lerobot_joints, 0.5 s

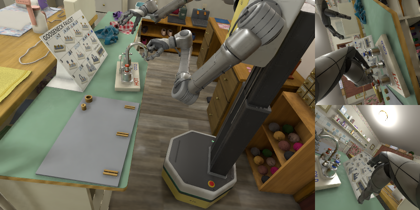R joints 58 66 -87 87 21 31 52, 698 -212 1031, 27 55 -79, 35 70 62, 104, tips 9 -10 133, 25 112 135, 6 113 135, -11 113 131. L joints 27 2 -69 102 -44 -106 7, 513 -3 977, 46 75 -47, -85 52 0, 14, tips 15 -28 134, 17 -69 135, 7 -48 68, -11 -47 60. Torso joints 816. Base. Camera 273 934 1479, 11 -75 -66, -96 -25 12
{"right_j1.pos": 58.5, "right_j2.pos": 65.6, "right_j3.pos": -86.7, "right_j4.pos": 86.9, "right_j5.pos": 20.7, "right_j6.pos": 31.1, "right_j7.pos": 52.0, "right_grip.pos": 100, "right_thumb_x.pos": 8.8, "right_thumb_y.pos": -10.0, "right_thumb_z.pos": 133.1, "right_index_x.pos": 24.9, "right_index_y.pos": 112.3, "right_index_z.pos": 134.9, "right_middle_x.pos": 6.5, "right_middle_y.pos": 112.7, "right_middle_z.pos": 135.3, "right_ring_x.pos": -11.4, "right_ring_y.pos": 113.2, "right_ring_z.pos": 131.3, "left_j1.pos": 27.1, "left_j2.pos": 2.4, "left_j3.pos": -69.0, "left_j4.pos": 102.1, "left_j5.pos": -44.5, "left_j6.pos": -106.1, "left_j7.pos": 6.7, "left_grip.pos": 13, "left_thumb_x.pos": 14.9, "left_thumb_y.pos": -28.5, "left_thumb_z.pos": 133.9, "left_index_x.pos": 16.7, "left_index_y.pos": -68.8, "left_index_z.pos": 134.6, "left_middle_x.pos": 7.3, "left_middle_y.pos": -48.2, "left_middle_z.pos": 68.1, "left_ring_x.pos": -10.7, "left_ring_y.pos": -46.7, "left_ring_z.pos": 59.8, "t1.pos": 815.9, "forward.pos": 0.0, "left.pos": 0.0, "turn_left.pos": 0.0}

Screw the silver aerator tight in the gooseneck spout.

{"right_j1.pos": 58.5, "right_j2.pos": 65.7, "right_j3.pos": -86.7, "right_j4.pos": 86.8, "right_j5.pos": 20.7, "right_j6.pos": 31.3, "right_j7.pos": 52.1, "right_grip.pos": 100, "right_thumb_x.pos": 8.8, "right_thumb_y.pos": -9.9, "right_thumb_z.pos": 133.1, "right_index_x.pos": 24.9, "right_index_y.pos": 112.2, "right_index_z.pos": 134.9, "right_middle_x.pos": 6.5, "right_middle_y.pos": 112.7, "right_middle_z.pos": 135.4, "right_ring_x.pos": -11.4, "right_ring_y.pos": 113.0, "right_ring_z.pos": 131.4, "left_j1.pos": 31.6, "left_j2.pos": 40.5, "left_j3.pos": -76.5, "left_j4.pos": 127.4, "left_j5.pos": -20.7, "left_j6.pos": -49.3, "left_j7.pos": -4.6, "left_grip.pos": 21, "left_thumb_x.pos": 14.9, "left_thumb_y.pos": -23.7, "left_thumb_z.pos": 133.5, "left_index_x.pos": 16.7, "left_index_y.pos": -77.2, "left_index_z.pos": 135.7, "left_middle_x.pos": 6.3, "left_middle_y.pos": -46.7, "left_middle_z.pos": 79.1, "left_ring_x.pos": -10.7, "left_ring_y.pos": -43.0, "left_ring_z.pos": 70.1, "t1.pos": 814.8, "forward.pos": 0.1, "left.pos": -0.1, "turn_left.pos": 0.0}
